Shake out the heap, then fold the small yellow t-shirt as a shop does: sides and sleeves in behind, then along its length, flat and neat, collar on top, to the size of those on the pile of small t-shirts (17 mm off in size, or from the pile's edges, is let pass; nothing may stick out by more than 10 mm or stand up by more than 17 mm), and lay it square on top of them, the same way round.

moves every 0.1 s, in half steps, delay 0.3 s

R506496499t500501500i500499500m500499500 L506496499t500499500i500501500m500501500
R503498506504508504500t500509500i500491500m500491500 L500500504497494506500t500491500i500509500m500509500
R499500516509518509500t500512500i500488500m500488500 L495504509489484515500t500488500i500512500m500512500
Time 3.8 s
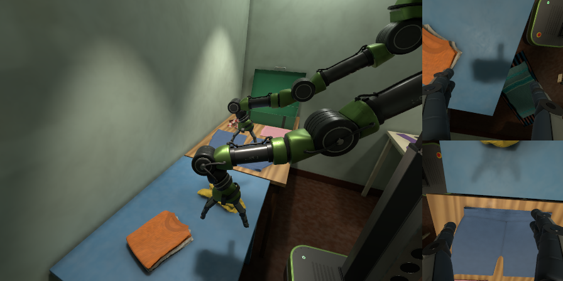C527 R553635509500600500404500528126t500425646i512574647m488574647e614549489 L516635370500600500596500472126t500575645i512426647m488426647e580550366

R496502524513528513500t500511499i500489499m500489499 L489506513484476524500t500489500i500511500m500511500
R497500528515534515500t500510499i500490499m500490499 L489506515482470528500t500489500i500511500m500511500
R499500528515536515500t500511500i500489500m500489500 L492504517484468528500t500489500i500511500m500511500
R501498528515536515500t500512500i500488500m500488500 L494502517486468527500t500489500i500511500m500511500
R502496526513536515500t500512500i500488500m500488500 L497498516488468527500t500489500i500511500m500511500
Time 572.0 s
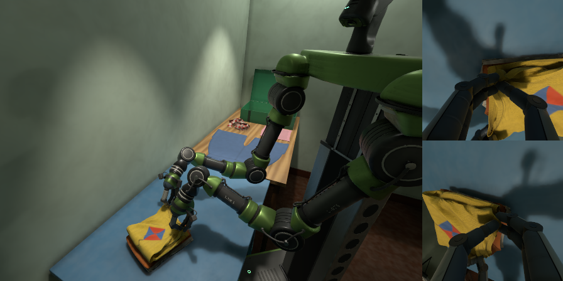C527 R456664411480591464545541580000t500502640i512514647m488514647e559641449 L478665385500600500417500445000t500514643i512503645m488504644e568635360

R504506502485504509500 L504508500
R501502503490502507500 L504506500
hold
hold
R503500499
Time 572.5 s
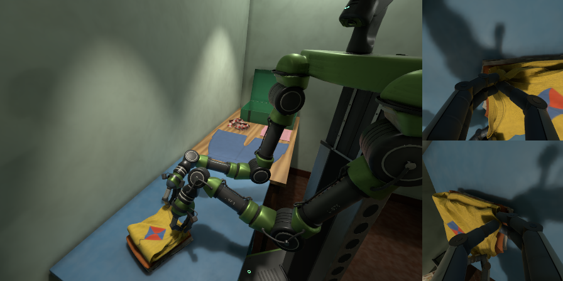C527 R456665412473585455543553573000t500502640i512514647m488514647e565642450 L478667385500600500417500445000t500514643i512503645m488504644e568635360

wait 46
L501500498t500483492i500512493m500509494
Lt500496498i500494499m500492500
Lt500512502i500478501m500478502
Lt500517503i500472502m500473503
L503500499t500519503i500473502m500470502
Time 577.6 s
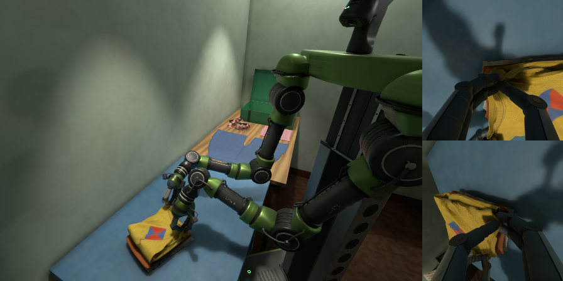C527 R456666412471583452543556571000t500502640i512514647m488514647e565643451 L478668385500600500417500445000t500514643i512502645m488503644e568635360

Lt500510501i500484501m500483501
Lt500505501i500493500m500493500
hold
hold
L501500498
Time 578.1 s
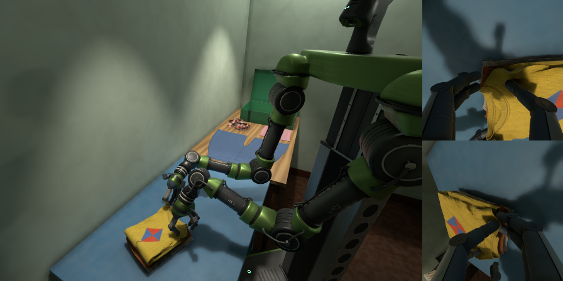C527 R456666412471583452543556571000t500502640i512514647m488514647e565643451 L478668385500600500417500445043t500531645i512471646m488470647e568635360

hold
L501502498t500500499
Lt500499500
L502500496
hold
L502500496
L502500496
hold
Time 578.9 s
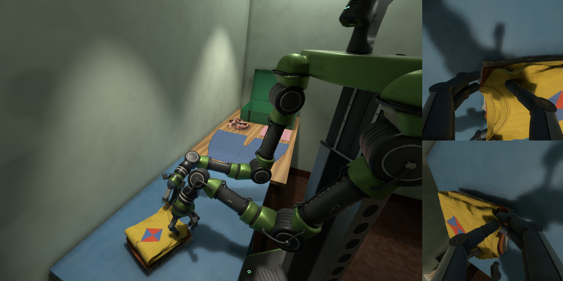C527 R456666412471583452543556571000t500502640i512514647m488514647e565643451 L478668385500600500417500445043t500530646i512471646m488470646e568635359

L502498496
L502498496
L502500496
L502500496
hold
hold
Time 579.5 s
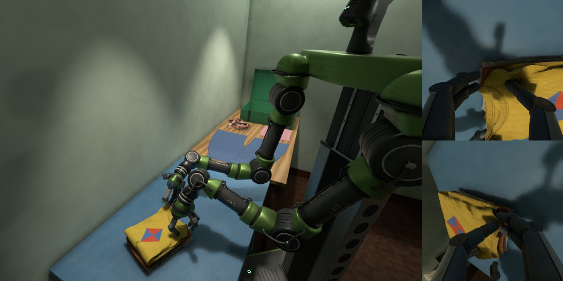C527 R456666412471583452543556571000t500502640i512514647m488514647e565643451 L478668384500600500417500445043t500530646i512471646m488470646e569635359

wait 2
Lt500501500
Rt500479506i500501499m500501499
Rt500466506i500510499m500510499
Rt500463504i500515499m500516499
Rt500483501i500512500m500512500
Rt500497500
hold
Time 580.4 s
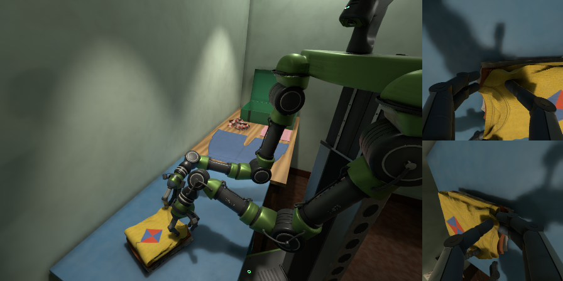C527 R456666412471583452543556571005t500493643i512515647m488515647e565643451 L478668384500600500417500445043t500530645i512471646m488470646e569635359

Rt500503500
hold
R503498499
R504498502
R505496502
R507496505
R507496505
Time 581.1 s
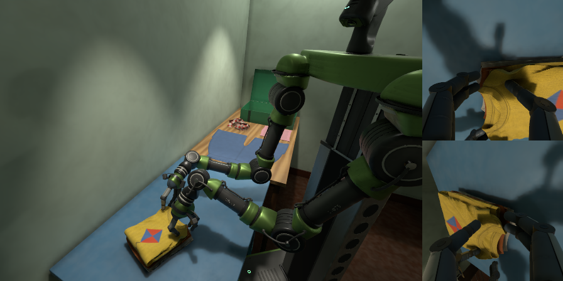C527 R456666412471583452543556571040t500471646i512528646m488528646e565643451 L478668384500600500417500445043t500530645i512471646m488470646e569635359

R508496506
R508496506
R508498506
R507498505
hold
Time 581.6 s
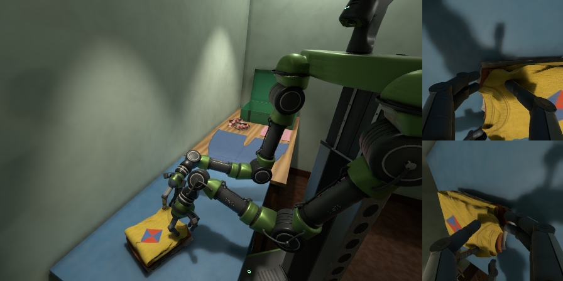C527 R457665413471583452543556571040t500471646i512528646m488528646e566643451 L478668384500600500417500445043t500530645i512471646m488470646e569635359

hold
hold
R504482502 L503486499
R504468502 L504472502
R504456502 L504464502
R502458501 L504462502
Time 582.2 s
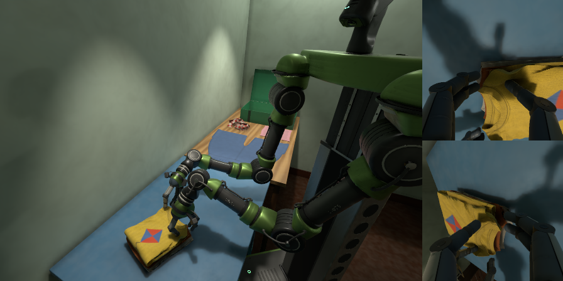C527 R458665414471583452543556571040t500471646i512528646m488528646e567643451 L478668384500600500417500445043t500530645i512471646m488470646e569635359

R502462501 L503466499
R503468499501500498500 L503468499500498500500t500499500
R500472496507504494500 L501472498499494502500
R495476491513508490500 L500472496498490505500
R489478486516510488500 L497474492495488507500
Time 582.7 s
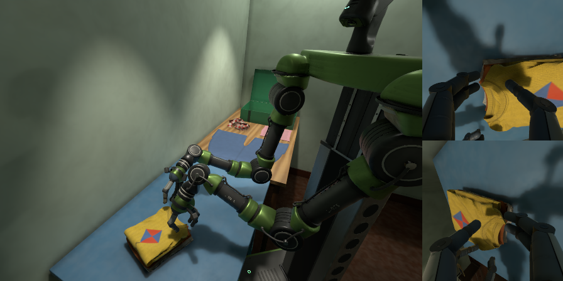C527 R458658415471583452543556571040t500471646i512528646m488528646e566643451 L478662384500600500417500445043t500531646i512471646m488470646e567634360

R484480482519512487500 L494474489495488507500
R477480477520512485500 L490476483496488505500
R473484473520512485500 L487478479496488505500
R466486468520510485500 L483480473495488507500
R461486463519510487500 L482480470495488507500
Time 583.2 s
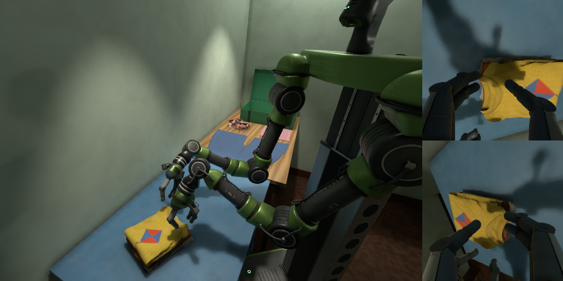C527 R456653413475589461550546573040t500471646i512528646m488528646e560642450 L477656383497600498421496439043t500530646i512470646m488470646e566633361

R455486458521512487500 L480482467495488507500
R453488453521512487500 L478482466495488507500
R450490450522512485500 L475484463495486507500
R451492452519510487500 L477488464496488505500
R465494465513508490500 L483492473497492503500
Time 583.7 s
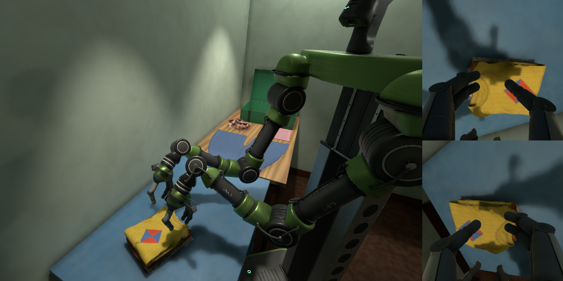C527 R448650407483596477561528574040t500471646i512528646m488528646e546637445 L473652378493600494427491432043t500530646i512471646m488470646e563632361

hold
hold
R504498502
hold
hold
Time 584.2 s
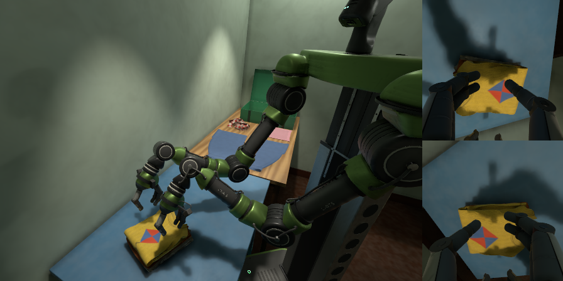C527 R439649398491599490568514572040t500471646i512528646m488528646e533630438 L468650371491599490432487428043t500530646i512470646m488470646e560631360

hold
R501500498
L501500498
hold
hold
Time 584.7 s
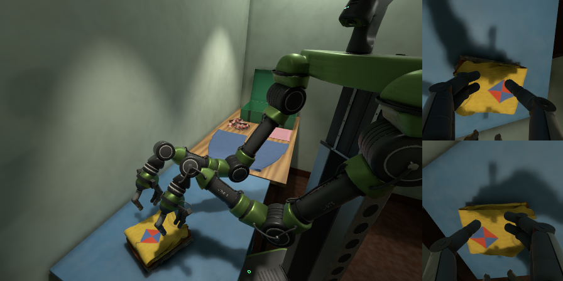C527 R439649398491599490568514572040t500471646i512528646m488528646e533630438 L468649371491599490432486428043t500530646i512470646m488470646e560631360

L503498499
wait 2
R488500477496500505500t500497500i500503500m500503500 L481500483495500507500t500502500i500499500m500499500
R472500455489500510500 L460500467489500510500
R462502437485498513500 L446500454485500513500i500499500
R460502437485498515500 L446502454485500513500m500499500
R465502441485500515500 L449504458485500515500
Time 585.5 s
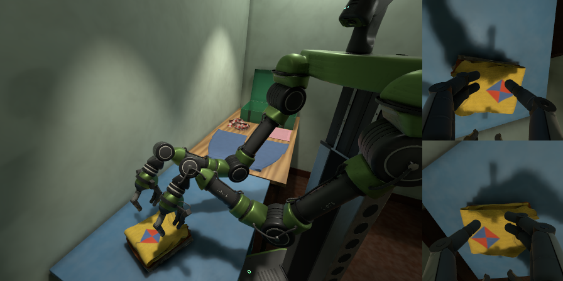C527 R438650397489599489568516572043t500470646i512529646m488529646e533630437 L466650370489599488433484428044t500531646i512470646m488470646e560631360

R470504445485500515500 L452504461485500515500
R472504450485500515500 L456504465485500515500
R473506453485500515500 L460506467485500515500
R474506460485500515500 L465508469485500515500
R479508464485500515500 L470508474485500515500
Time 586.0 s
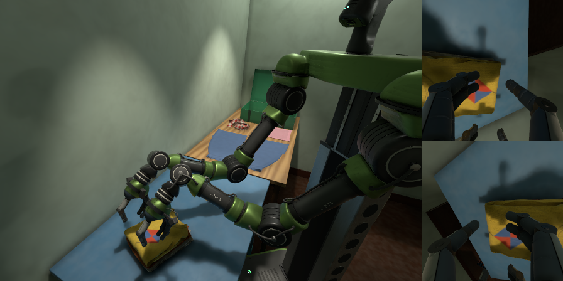C527 R429651383479595477565531570046t500468646i512531646m488531646e531628434 L454650360479595477435469430045t500532646i512470646m488469646e556629359

R482510470485500515500 L475508478485500515500
R487510475485500515500 L479510482485500513500
R491510481485500515500 L487512485485500513500
R495512487485500513500 L493512490485500513500
R499516493489500510500 L498514495489500510500
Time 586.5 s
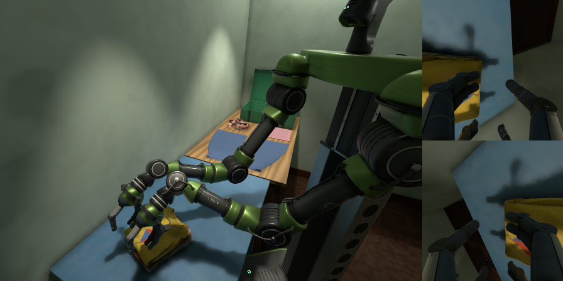C527 R423653375469589467561545565046t500468646i512531646m488531646e531628433 L446652354469589466440454435045t500532646i512470646m488469646e555628359

R499518497 L499518497492500508500
R501522498496500505500 L499522497
R501526498 L501526498498500504500
R503528499497500503500 L501526498498500504500
R503524499 L501524498
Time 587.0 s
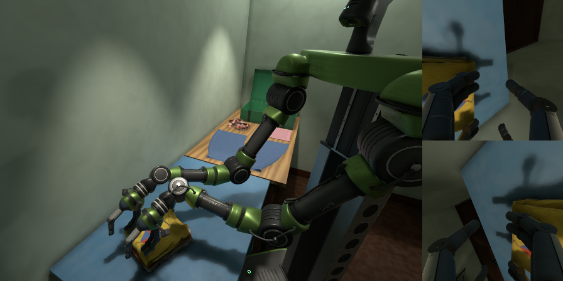C527 R421656372462583459557555561046t500468646i512531646m488531646e534630434 L444656352462583459443444439045t500532646i512470646m488469646e557629359

R503520499 L501520498
R501514498 L503516499
R501512498 L503512499
R501512498 L503512499
R503510499 L503510499
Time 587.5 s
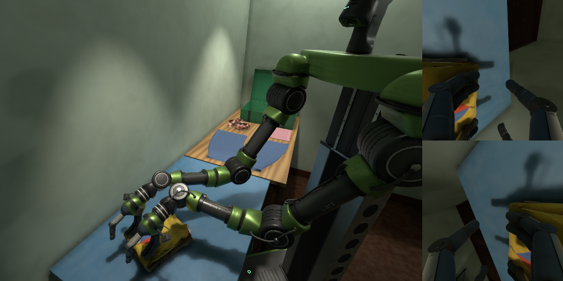C527 R421662372461582458556557560046t500468646i512531646m488531646e535631435 L444661352461582458444443440045t500532646i512470646m488469646e558630358

R503508499 L501510498
R503506499
R503506499 L501506498
Ri500501501
Rm500501501 L503502499
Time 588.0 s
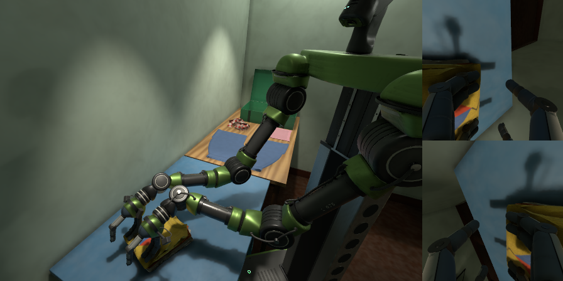C527 R421664372461582458556557560045t500468646i512530646m488530646e535631435 L444664352461582458444443440045t500532646i512470646m488470646e558630358

Rm500502501
Li500499501m500498501
hold
Ri500502500
Rm500503500 Li500498500
Ri500503500 Lm500497501
Rm500503501
Rm500503501
Rm500503501 Lm500497500
hold
Rt500498500i500505501m500506501 Lt500503500i500496500m500495500
R502504501m500506500 L501502498m500494500
Ri500505501m500506500 L500504500t500502500i500496500
R502508501i500505500m500506500 L502506501i500496500
L502508501m500494501
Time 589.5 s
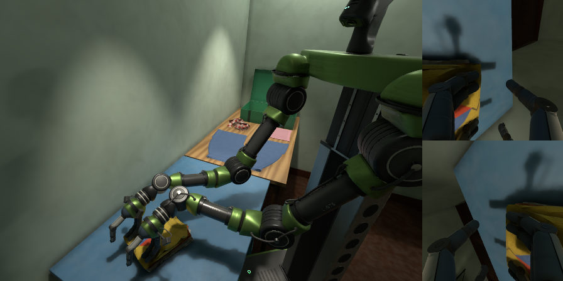C527 R421664372461582458556557560047t500467646i512531647m488531647e535631434 L444664352461582458444443440047t500533646i512468646m488469646e558630358

R503508499
Ri500506501m500507501
Li500495501m500493501
Lm500492501
Ri500506501m500507501
Ri500507501
Rm500508501 Li500494502m500491502
R504508502
Lm500490502
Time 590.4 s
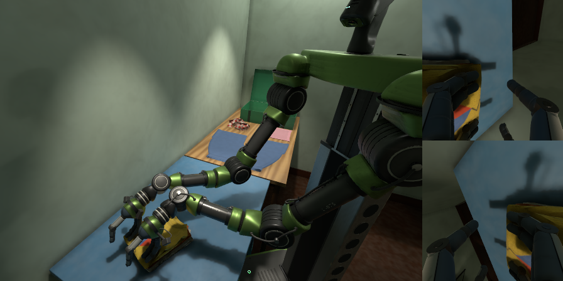C527 R421664371461582458556557560049t500466646i512532646m488532646e534630434 L443665352461582459444443440049t500534645i512468646m488469646e557630358

Li500494501
Ri500507501m500508501
Li500493501
Lm500490501
L503506499
R504502502i500508501m500509501 L503502499
R504496502 L503496499i500493500m500489501
R504490502 L503490499
R502486501 L502484501497500501500
R504482502 L502482501i500498500m500494501
R504480500i500502500m500503500 L504480502i500501500
R504478502i500500501m500501500 L504476502i500504500m500499500
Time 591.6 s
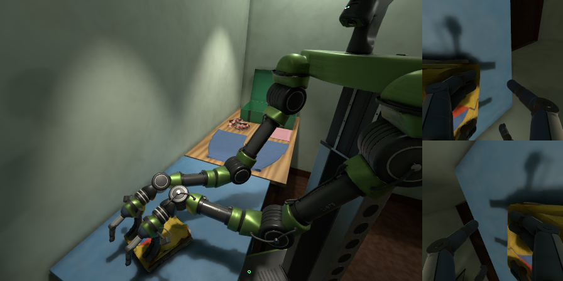C527 R421663372461582458556557560053t500466646i512536647m488536647e534631434 L443663351461582458444443440054t500534645i512463647m488463647e557630358

R505476502i500496500m500496500 L505474502i500505500m500504499
R505474502i500494499m500494499 L505474502m500507499
R505472502 L505474502
R505474504 L507474505m500504500
R505474504 L505474504
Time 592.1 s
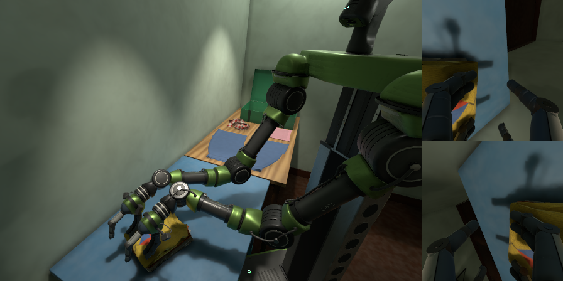C527 R421660372461582458556557560055t500466646i512538648m488539647e535631435 L444659352461582458445442440055t500534645i512465647m488460648e558630359

R505482502m500499500 L505482504
hold
hold
hold
R519498495500494500500t500498500i500501500m500501500 L516498509500504500500t500502500i500499500m500499500
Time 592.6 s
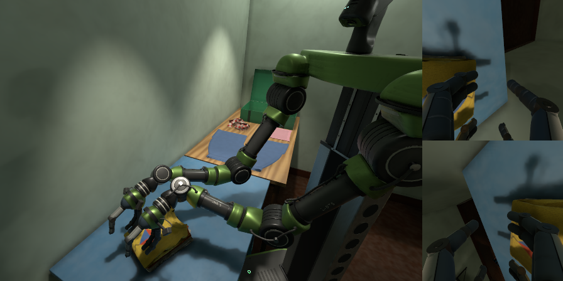C527 R422654373461582458556557560050t500466646i512533647m488534646e535631435 L445654353461582458445442440051t500534645i512466647m488466647e558630359

R537498490500488500500 L531500520500508500500
R549498489499484502500 L540500528500512500500
R549498489499484502500 L540500528500512500500
R542500490500484500500 L534502526501512498500
R535502489500484500500 L528504521501512498500
R526504492500482500500 L520504515500512500500
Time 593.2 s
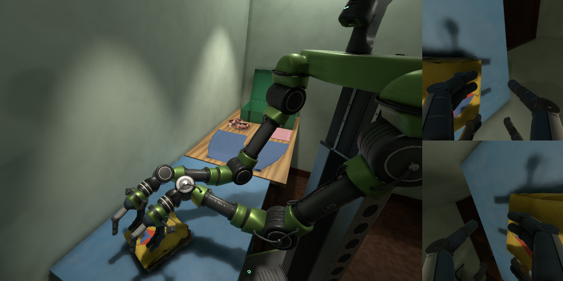C527 R427654371463582456552557563052t500465645i512534647m488534646e538632436 L448654356459582459442442442053t500536645i512466647m488466647e562632359

R518504495500484500500 L516504509500510500500
R510506498500488500500 L509506504
R504510500 L505510502
R502516501 L502518501500502500500
R502520501 L502522501
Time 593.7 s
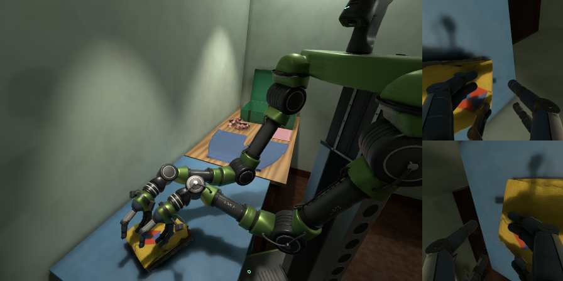C527 R434655369469582452544558569052t500465645i512534647m488534646e540634437 L454655360456582463437443448053t500536645i512466647m488466647e568635358

R502522501 L503522499
R502522501 L503520499
R503518499 L503518499
R503516499 L503516499
R503512499 L503512499
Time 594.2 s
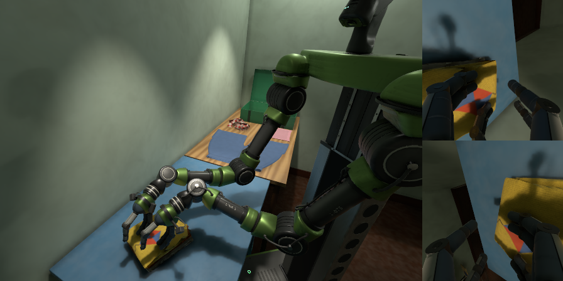C527 R434659369470582451542558570052t500465645i512534647m488534646e540634437 L454659360455582464436443449053t500536645i512466647m488466647e570636357

R502510501 L500512500
R502510501 L500510500
R502510501 L500508500
L503504499
Ri500501500m500501501
